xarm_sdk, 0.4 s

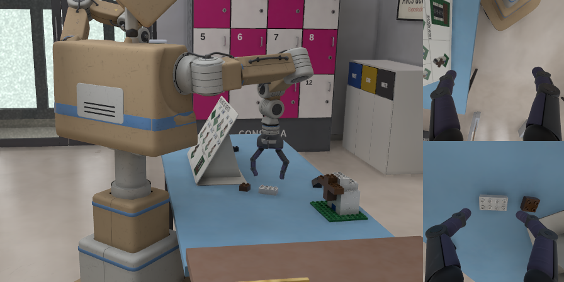R 405 -278 72, 0 0 -100, -26 97 0, 77, tips 0 -47 146, 0 47 146. L 309 240 295, 0 0 -100, -86 50 0, 126, tips 0 75 146, 0 -73 147. Base. Camera -1145 -1106 629, 80 55 -24, 57 -82 1
right.set_servo_cartesian([405.3, -277.7, 72.1, -179.9, 0.1, -165.1])
right.set_gripper_position(520)
right.move_thumb(0.0, -46.9, 146.3)
right.move_index(0.0, 46.9, 146.2)
left.set_servo_cartesian([308.7, 239.7, 295.2, -180.0, 0.3, -120.2])
left.set_gripper_position(850)
left.move_thumb(0.0, 74.8, 145.8)
left.move_index(0.0, -73.3, 147.1)
base.move(0.0, 0.0, 0.0)

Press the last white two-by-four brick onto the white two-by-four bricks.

right.set_servo_cartesian([405.4, -278.5, 54.0, -179.9, 0.1, -165.1])
right.set_gripper_position(521)
right.move_thumb(0.0, -46.9, 146.4)
right.move_index(0.0, 47.0, 146.2)
left.move_thumb(0.0, 75.3, 145.8)
left.move_index(0.0, -73.4, 147.2)
base.move(0.0, -0.2, 0.0)
